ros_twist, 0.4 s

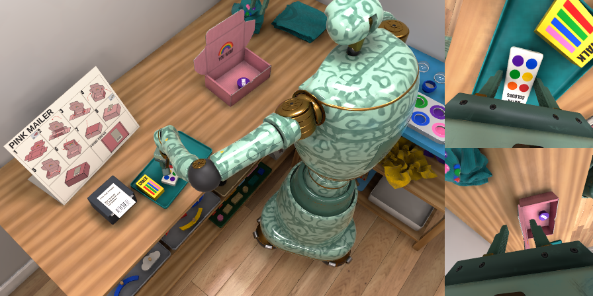R 616 -186 247, 1 31 -95, -100 1 -1, 45. L 383 494 19, 0 0 -100, 88 48 0, 66. Base. Camera -286 890 1341, 39 -38 -84, -69 -72 0

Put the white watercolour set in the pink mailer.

right_twist: {linear: {x: 0.000, y: 0.000, z: 0.000}, angular: {x: 0.00, y: 0.00, z: 0.00}}
right_gripper: {position: 0.045}
left_twist: {linear: {x: -0.001, y: -0.002, z: 0.001}, angular: {x: 0.00, y: 0.00, z: 0.00}}
left_gripper: {position: 0.063}
cmd_vel: {linear: {x: 0.000, y: 0.000}, angular: {z: 0.000}}
